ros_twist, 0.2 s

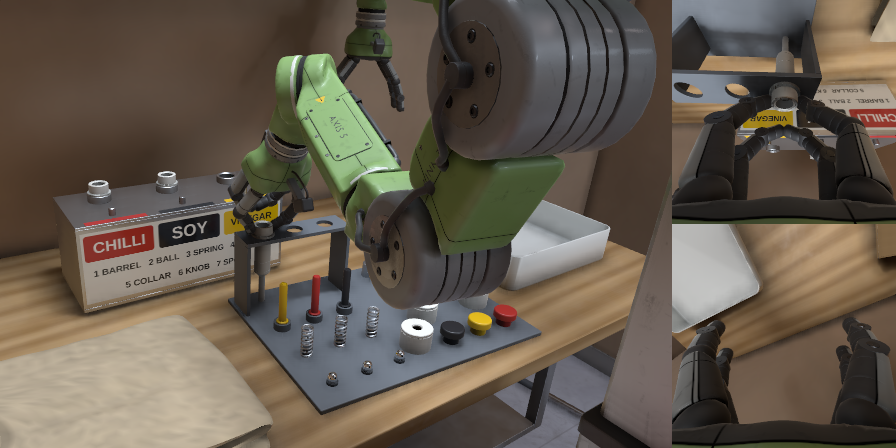R 717 -233 257, 0 0 -100, 39 92 0, 126, tips 18 -74 147, 18 74 147, -18 74 147, -18 -74 147. L 488 134 156, 52 -3 -85, 6 100 0, 22, tips 18 19 146, 18 -19 146, -18 -6 142, -18 6 142. Base. Camera -247 536 501, 74 -55 -39, -57 -82 6

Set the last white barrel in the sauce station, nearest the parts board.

right_twist: {linear: {x: 0.000, y: 0.000, z: 0.000}, angular: {x: 0.00, y: 0.00, z: 0.00}}
right_gripper: {position: 0.126}
right_thumb: {thumb_x: 0.000, thumb_y: 0.000, thumb_z: 0.000}
right_index: {index_x: 0.000, index_y: 0.000, index_z: 0.000}
right_middle: {middle_x: 0.000, middle_y: 0.000, middle_z: 0.000}
right_ring: {ring_x: 0.000, ring_y: 0.000, ring_z: 0.000}
left_twist: {linear: {x: 0.001, y: 0.000, z: 0.115}, angular: {x: 0.00, y: 0.00, z: 0.00}}
left_gripper: {position: 0.007}
left_thumb: {thumb_x: 0.000, thumb_y: 0.000, thumb_z: 0.000}
left_index: {index_x: 0.000, index_y: 0.000, index_z: 0.000}
left_middle: {middle_x: 0.000, middle_y: 0.000, middle_z: 0.000}
left_ring: {ring_x: 0.000, ring_y: 0.000, ring_z: 0.000}
cmd_vel: {linear: {x: 0.000, y: 0.000}, angular: {z: 0.00}}
